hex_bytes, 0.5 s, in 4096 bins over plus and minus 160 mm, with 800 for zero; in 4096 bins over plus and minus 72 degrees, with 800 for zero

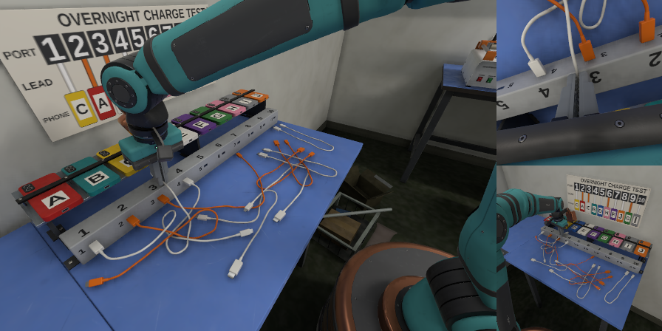R -208 326 397, -11 99 9, -67 -1 -75, 3. Camera 403, -1 59 80, 100 2 0

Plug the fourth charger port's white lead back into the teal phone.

9277FC807800800800FFF
